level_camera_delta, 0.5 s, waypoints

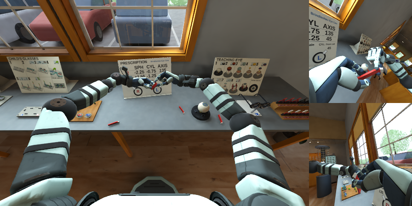R 16 340 436, -84 28 -46, -54 -49 69, 3, tips 13 29 105, 13 51 105, 6 37 54, -8 35 48. L -13 373 448, 79 8 -60, -57 -28 -78, 13, tips 12 -21 105, 12 -58 106, 6 -35 59, -8 -33 54. Base. Head 0 49. Camera 648, 0 75 66, 100 0 0

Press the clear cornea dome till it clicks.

R511497505500501500497t500508498i501493498m500500500r500500501 L475495520501499501498t500499500i500501500m500499503r500500501 B500500500
